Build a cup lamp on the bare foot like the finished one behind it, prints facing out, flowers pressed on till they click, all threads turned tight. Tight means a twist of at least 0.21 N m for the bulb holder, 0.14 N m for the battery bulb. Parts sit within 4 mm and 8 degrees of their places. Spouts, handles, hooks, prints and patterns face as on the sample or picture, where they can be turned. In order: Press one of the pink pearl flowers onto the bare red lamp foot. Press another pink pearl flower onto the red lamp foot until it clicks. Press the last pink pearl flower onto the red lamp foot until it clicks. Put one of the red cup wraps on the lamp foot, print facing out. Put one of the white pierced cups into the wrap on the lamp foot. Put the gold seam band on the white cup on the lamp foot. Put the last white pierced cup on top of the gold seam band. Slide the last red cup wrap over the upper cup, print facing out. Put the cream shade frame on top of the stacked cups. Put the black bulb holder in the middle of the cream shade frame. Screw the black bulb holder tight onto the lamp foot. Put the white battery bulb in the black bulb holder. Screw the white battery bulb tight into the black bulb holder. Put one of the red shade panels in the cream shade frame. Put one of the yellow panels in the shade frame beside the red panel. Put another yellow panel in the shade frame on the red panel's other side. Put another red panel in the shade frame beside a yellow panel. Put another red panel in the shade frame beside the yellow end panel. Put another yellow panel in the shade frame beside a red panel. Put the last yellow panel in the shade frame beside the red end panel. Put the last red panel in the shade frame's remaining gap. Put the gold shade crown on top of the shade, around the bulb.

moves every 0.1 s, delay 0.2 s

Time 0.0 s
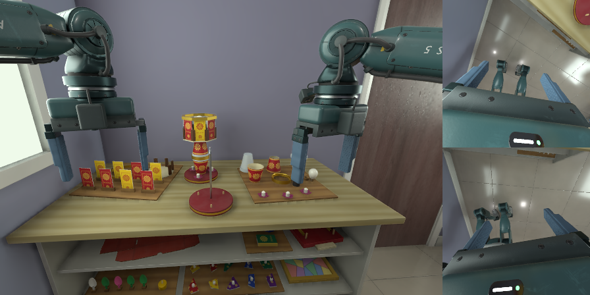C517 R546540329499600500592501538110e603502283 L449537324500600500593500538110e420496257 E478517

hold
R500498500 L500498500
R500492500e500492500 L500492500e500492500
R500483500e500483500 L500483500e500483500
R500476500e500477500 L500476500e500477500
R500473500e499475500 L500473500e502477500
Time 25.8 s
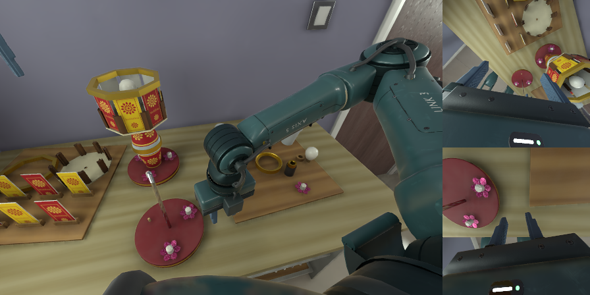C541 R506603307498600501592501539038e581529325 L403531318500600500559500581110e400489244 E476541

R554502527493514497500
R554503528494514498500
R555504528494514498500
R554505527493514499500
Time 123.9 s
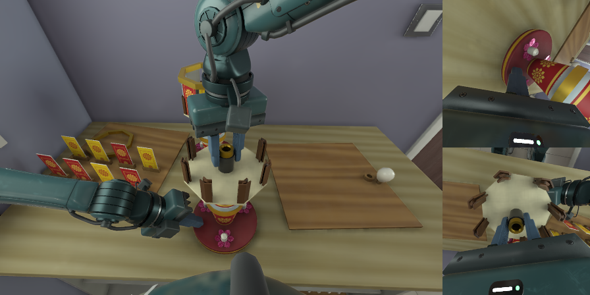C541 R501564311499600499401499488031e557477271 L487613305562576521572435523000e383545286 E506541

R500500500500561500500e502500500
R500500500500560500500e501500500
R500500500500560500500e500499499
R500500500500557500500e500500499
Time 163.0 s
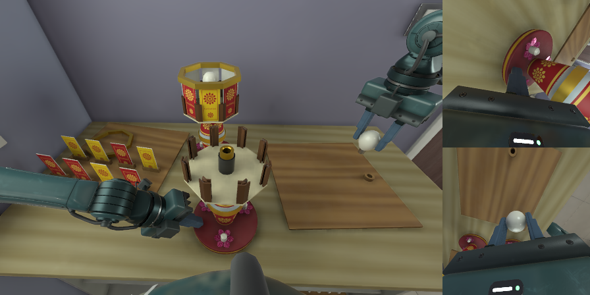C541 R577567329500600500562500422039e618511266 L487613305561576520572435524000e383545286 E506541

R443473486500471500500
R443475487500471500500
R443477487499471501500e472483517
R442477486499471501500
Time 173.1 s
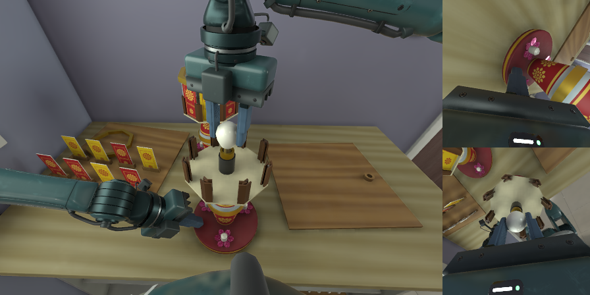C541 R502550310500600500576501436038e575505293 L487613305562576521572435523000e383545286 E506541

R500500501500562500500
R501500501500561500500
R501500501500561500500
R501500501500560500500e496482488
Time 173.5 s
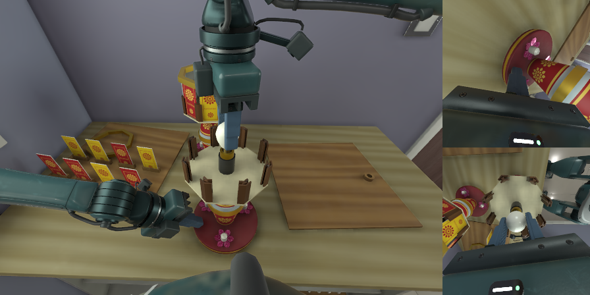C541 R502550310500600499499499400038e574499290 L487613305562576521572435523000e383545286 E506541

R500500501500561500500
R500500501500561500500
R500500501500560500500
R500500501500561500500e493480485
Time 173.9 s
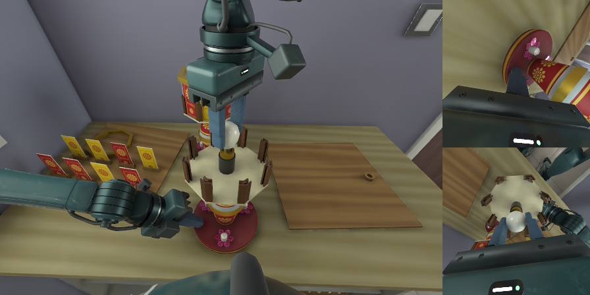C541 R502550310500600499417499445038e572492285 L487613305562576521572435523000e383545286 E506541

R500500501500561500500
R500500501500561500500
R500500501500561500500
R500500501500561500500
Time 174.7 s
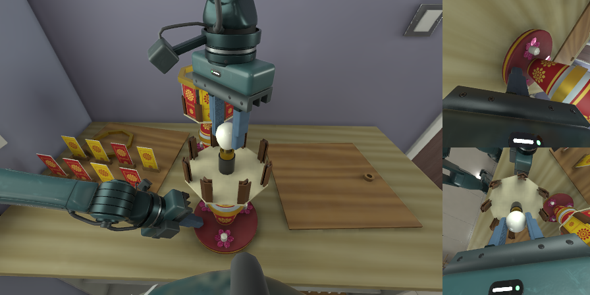C541 R502551310498600498451501587038e564477271 L487613305562576521572435523000e383545286 E506541

R500500501500537499500
R500500501500514499500
hold
R500500501500500500500
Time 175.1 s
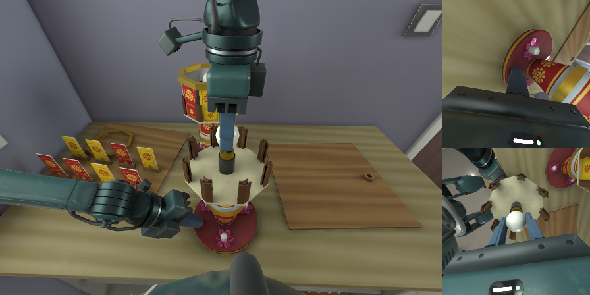C541 R502551310498600499514501599038e559474266 L487613305562576521572435523000e383545286 E506541

R500500501500500500510
R500500501500500500508
hold
hold
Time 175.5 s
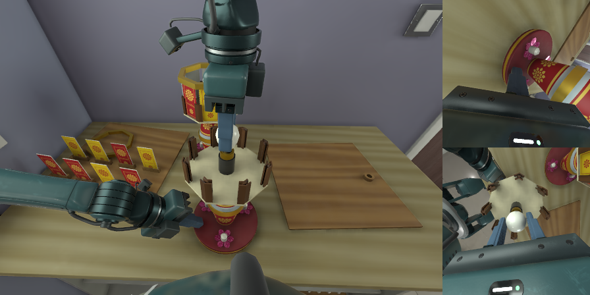C541 R502551311498600499515501599046e559474266 L487613305562576521572435523000e383545286 E506541

R500500500500496500500
R500500500500476500500
R501501501500454500500
R501501501500443500500
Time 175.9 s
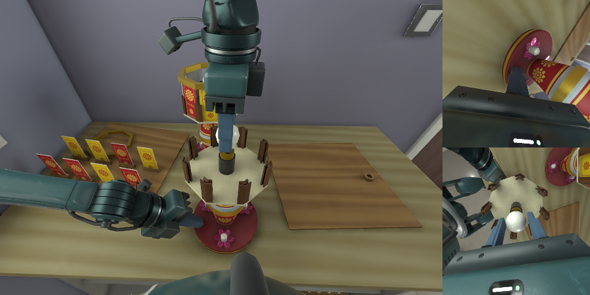C541 R502551310498600499492501600046e560474268 L487613305562576521572435523000e383545286 E506541

R500500501500441500500
R500500500500441500500
R500500500500440500500e511516516
R500501500500441500500
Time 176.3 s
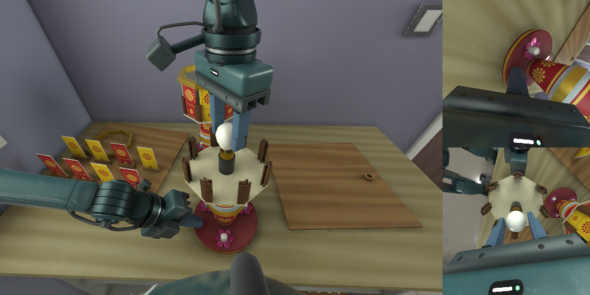C541 R502551310499600499420500559046e567481276 L487613305562576521572435523000e383545286 E506541

R500500501500439500500
R501500501500440500500
R500500501500440500500
R500501500500440500500e505516512
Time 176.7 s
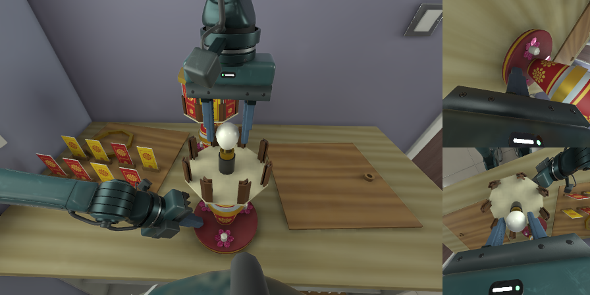C541 R502550310499600499401499488046e571488282 L487613305562576521572435523000e383545286 E506541

R500501501500441500500
R500501500500440500500
R500501500500440500500
R500500500500440499500e502514510
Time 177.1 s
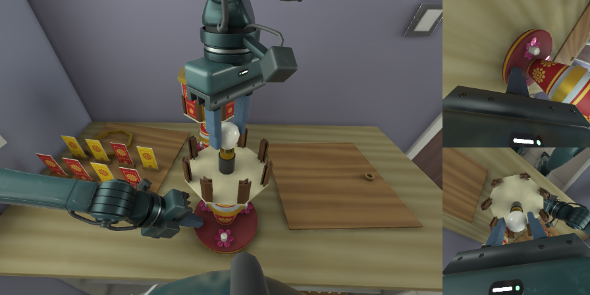C541 R502551310500600499445499416046e574495288 L487613305562576521572435523000e383545286 E506541

R500500501500440499500
R500501501499440500500
R500501501499440500500
R500500501500440500500e501514507
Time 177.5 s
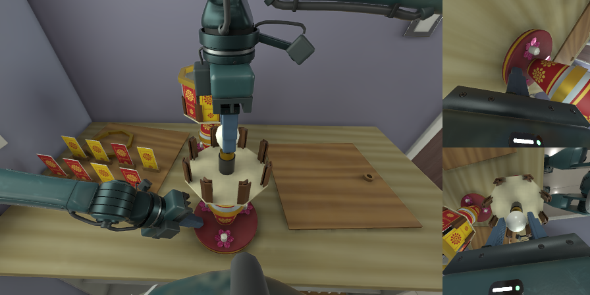C541 R502551310500600500528500404046e574503292 L487613305562576521572435523000e383546286 E506541

R500500500500441500500
R500501500500440500500
R500501500500444500488
R500501501500463500500
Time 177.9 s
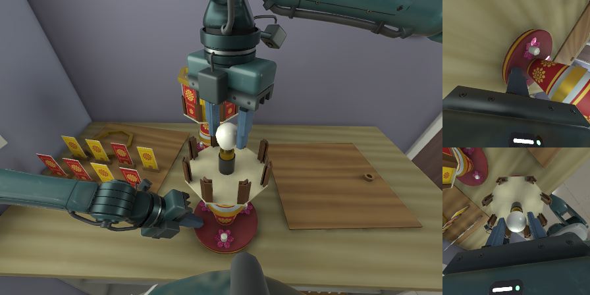C541 R502551310499600500591501459046e575509295 L487613305562576521572435523000e383545286 E506541

R500500501
hold
R500500500500504500500
R501501500500524500494e500491496
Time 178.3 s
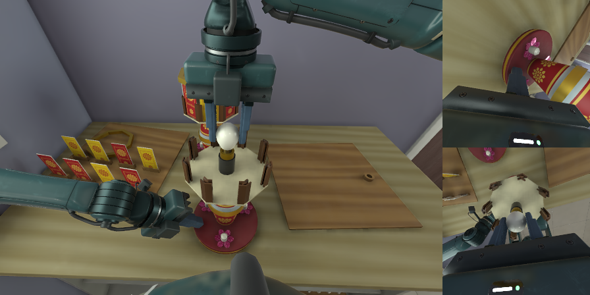C541 R502551310499600500599501490038e575511296 L487613305562576521572435523000e383545286 E506541

R501501500500547500500
R500501500500558500500
R500501500499561500500e499484492
R500501500499561500500
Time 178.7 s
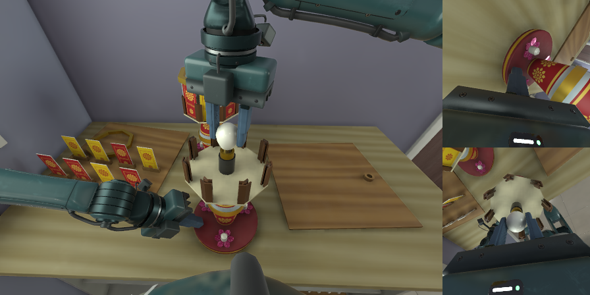C541 R502551310500600501580501440038e575507294 L487613305562576521572435523000e383545286 E506541

R500501500500561500500
R500501500500561500500
R500501501500561500500e497483490
R500501501500562500500
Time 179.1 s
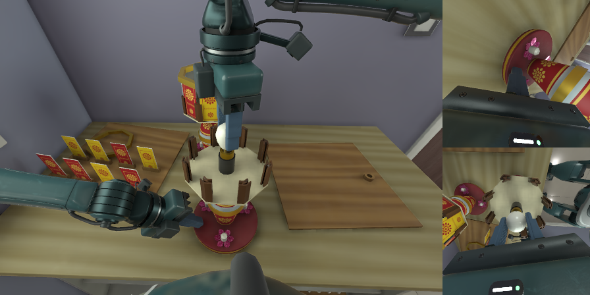C541 R502551310500600500505500400038e574501291 L487613305562576521572435523000e383545286 E506541

R500501501500561500500
R500501501500561500500
R500501501500560500500e495482487
R500501501500561500500
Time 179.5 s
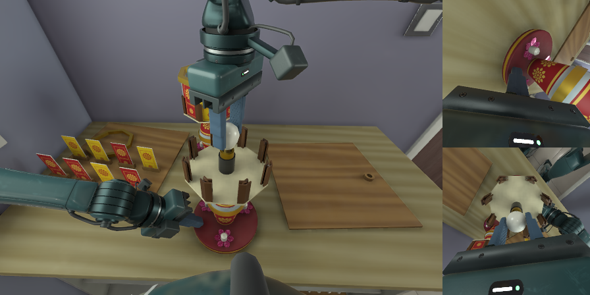C541 R502551310500600499427499432038e573494287 L487613305562576521572435523000e383545286 E506541

R500501501500561500500
R500501501500561500500
R500501501500561500500e491481484
R500501501500561500500
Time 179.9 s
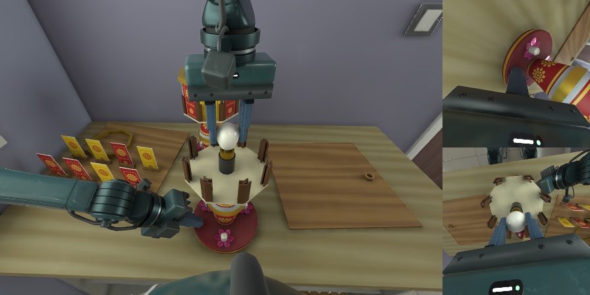C541 R502551310499600498401500514038e570486281 L487613305562576521572435523000e383545286 E506541

R500501501500561500500
R500501502500561500500
R500501502500561500500
R500501501500561500500e481482478
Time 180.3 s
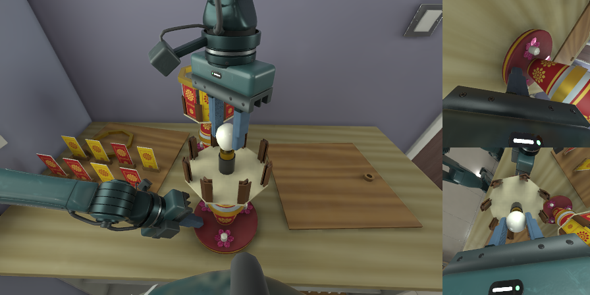C541 R502551310498600498447501585038e566479274 L487613305562576521572435523000e383545286 E506541

R501501501501557499500
R501500501500536499500
hold
R501500501500502500500
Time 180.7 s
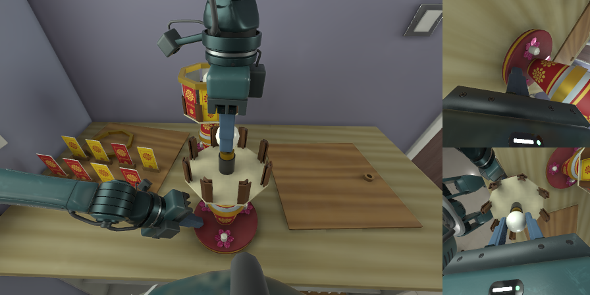C541 R502551310498600499519501598038e559474266 L487613305562576521572434523000e383546286 E506541

hold
R501500501500500500510
R501500501500499500508
hold
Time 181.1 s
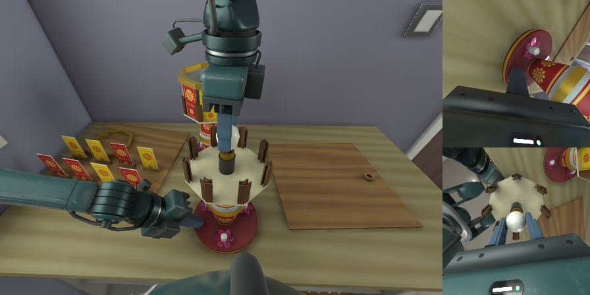C541 R502551311498600499521501598041e559473266 L487613305562576521572435523000e383545286 E506541

hold
R500501501500496500500
R500501501500477500500
R500500500500457500500
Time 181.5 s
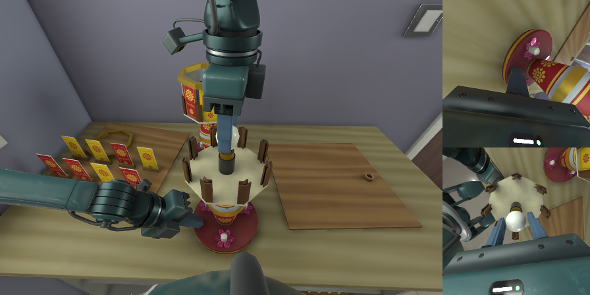C541 R502551311498600499519501598046e559474266 L487613305562576521572435523000e383545286 E506541

R500500500500446500500
R500500500500444500500
R500501501500443500500
R500500501500443500500
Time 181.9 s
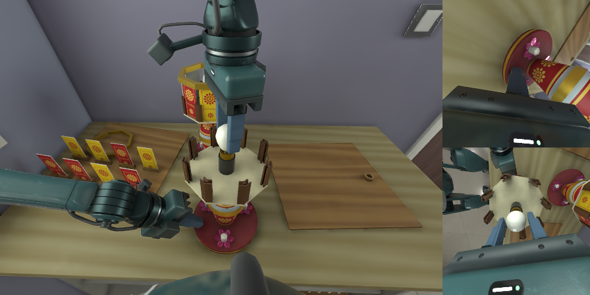C541 R502551310498600498443500582046e565479273 L487613305562576521572435523000e383545286 E506541

R500500501500443500500
R500500500500444500500
R500501500500444500500e507515512
R500501500500443500500
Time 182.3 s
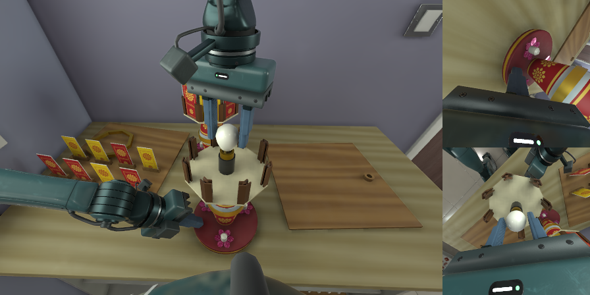C541 R502551310499600498403500524046e570486281 L487613305562576521572435523000e383545286 E506541

R500500501500443500500
R500500501500443500500
R500501501500443500500
R500501500500443500500e504514510
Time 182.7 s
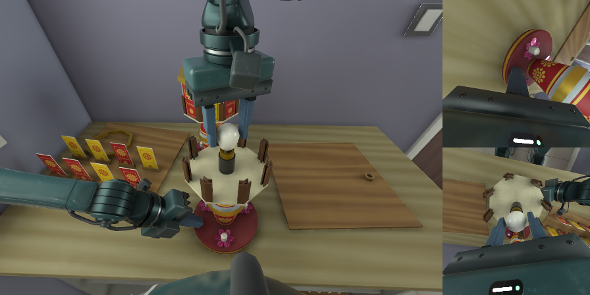C541 R502551310500600499422500437046e573493286 L487613305562576521572435523000e383545286 E506541

R500500500500444500500
R500500500500444500500
R500501501499443500500
R500501501499444500500e501514508
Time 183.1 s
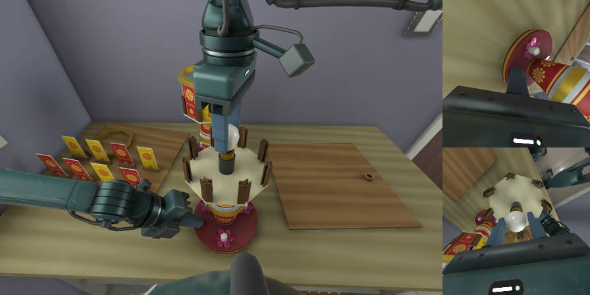C541 R502551310500600500483500402046e574499290 L487613305562576521572435523000e383545286 E506541

R500501501500444500500
R500500500500443500500
R500500501500443500500
R500501501500443500500
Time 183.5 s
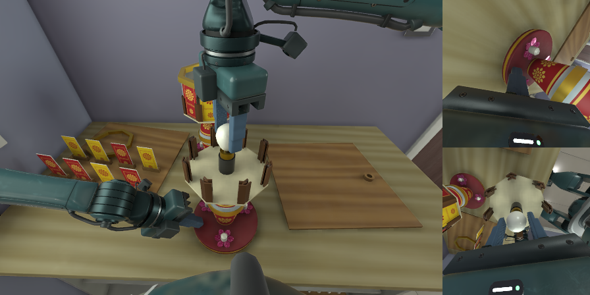C541 R502551310500600500560500420046e575506294 L487613305562576521572435523000e383545286 E506541

R500501500500443500500e500511505
R500500500500443500500
R500500500500444500500
R500501501500448500488e500502501
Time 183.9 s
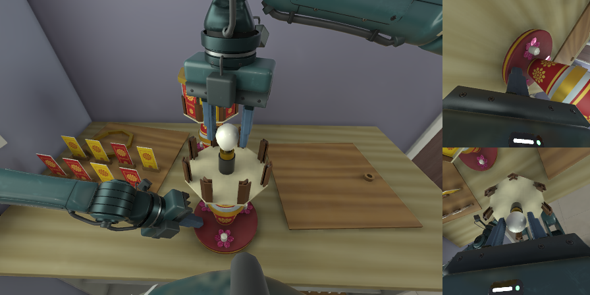C541 R502551310499600500599501489046e575511296 L487613305562576521572435523000e383545286 E506541

R500501501500465499500
hold
R501500500500498500500
R501500500500504500500
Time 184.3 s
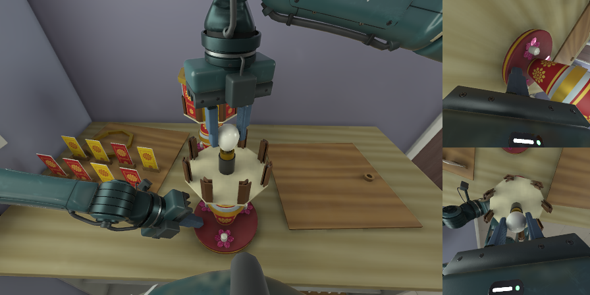C541 R502551311499600500592501539039e575512296 L487613305562576521572435523000e383545286 E506541

R501500500500524500493e500491496
R501500500500547500504
R501500500500559500500
R501500500500562500500e499483492
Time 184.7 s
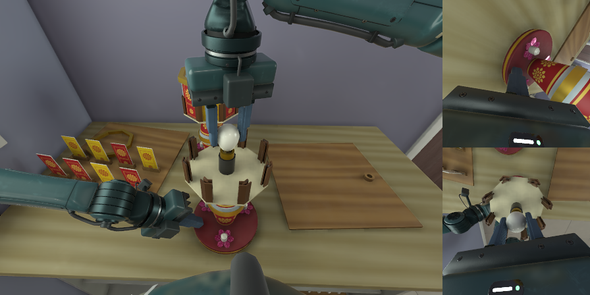C541 R502551310499600501600501508038e575509295 L487613305562576521572435523000e383545286 E506541

R500500500500561500500
R500500500500561500500
R500500500500561500500e498484491
R500500500500560500500
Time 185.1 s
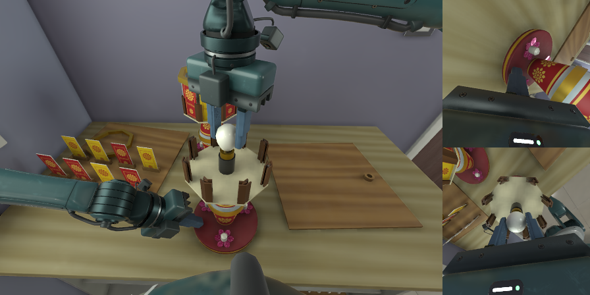C541 R502551310500600500569500427038e575503292 L487613305562576521572435523000e383545286 E506541

R500500500500561500500
R500500501500562500500e496482489
R500500501500560500500
R500500501500561500500
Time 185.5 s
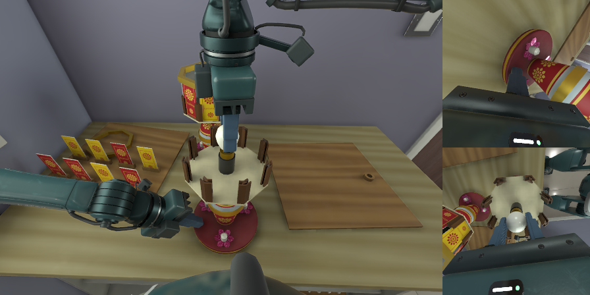C541 R502552310500600499488499401038e573496288 L487613305562576521572435523000e383545286 E506541

R500500501500561500500e494482487
R500500501500561500500
R500500501500560500500
R500500502500561500500e490482484
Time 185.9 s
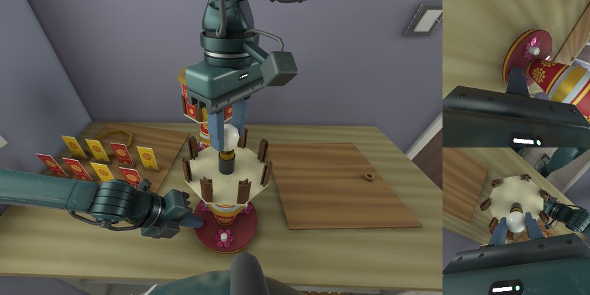C541 R502552310500600498416499445038e571489283 L487613305562576521572435523000e383545286 E506541

R500500502500561500500
R500500502501561500500
R500500502501560500500
R500500502500561500500e484482480
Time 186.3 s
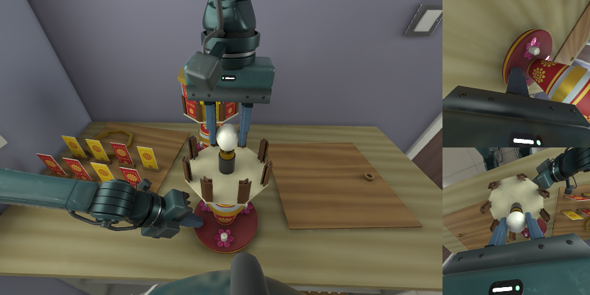C541 R502552310499600498404500529038e567481276 L487613305562576521572435523000e383545286 E506541

R501500502500562500500
R501500502500557499500e489490487
R501500502500538499500
R500500501
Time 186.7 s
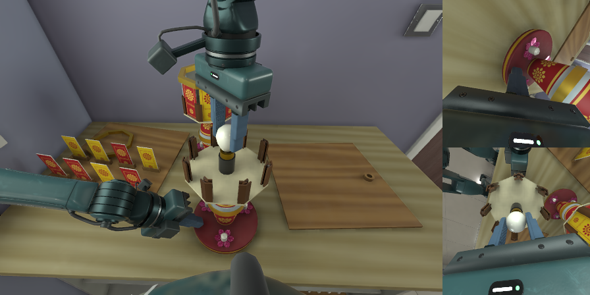C541 R502552311499600499464501593040e561475269 L487613305562576521572435523000e383545286 E506541

hold
hold
R499500501500501500518
hold
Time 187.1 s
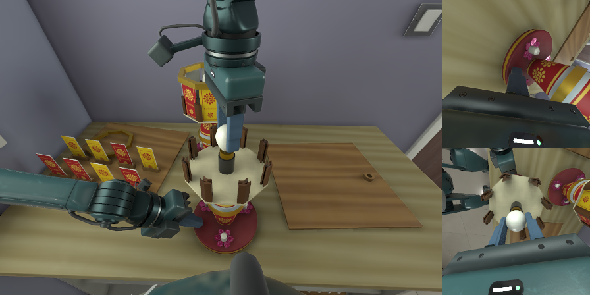C541 R502552310499600499470501595038e561475269 L487613305562576521572435523000e383545286 E506541

hold
hold
hold
hold
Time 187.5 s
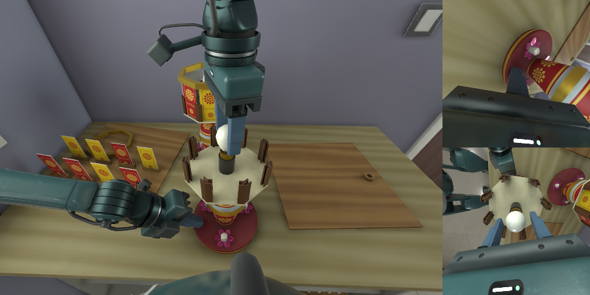C541 R502552311499600499471501596056e561475269 L487613305562576521572435523000e383545286 E506541

R500496500
R500489500500501500500
R501478500 L499501500
R502469501501501500500 L499493501
R509468500e514497495 L491486502499500505500
R522474499e527501498 L478483501496500514500
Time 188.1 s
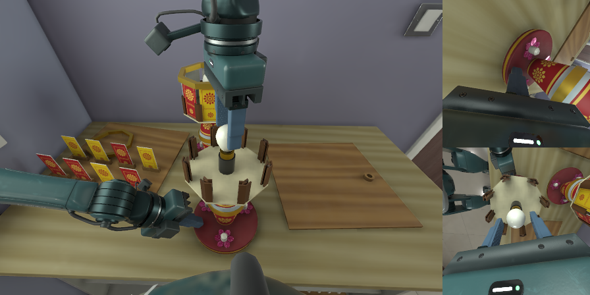C541 R502545310499600499472501596056e561473266 L487613305562576520572435524000e383544286 E506541

R538482499e537503495 L469483502493498520500
R551486499e548507493 L465482505493495520500
R559489498e553510489 L463479511493487517522
R561492497e553515488 L461477519493476514500
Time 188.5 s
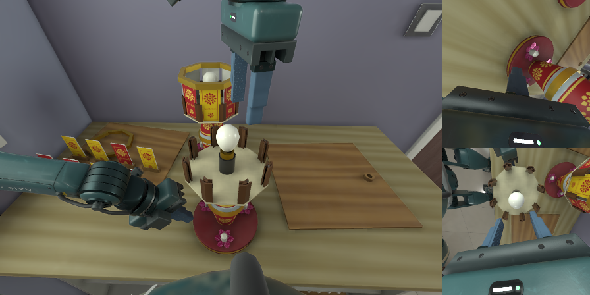C541 R513535310499600500472500596056e576475264 L477606305545588516583452529000e382534284 E506541

R561494498e551519488 L460476525492468513500
R561494498 L459477528490465512500
R558496499 L459479529489464511500
R553498498 L459481530488464510500
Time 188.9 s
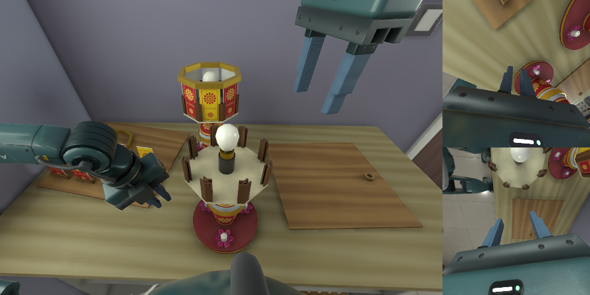C541 R539532310498600500472499596056e598482258 L461597314521596517574473561022e380527281 E506541

R542499499 L461484529489467508500e505489503
R529499499 L464487527489471506500
R516500500 L471494522492479504500
R506500500 L479502516496489502500
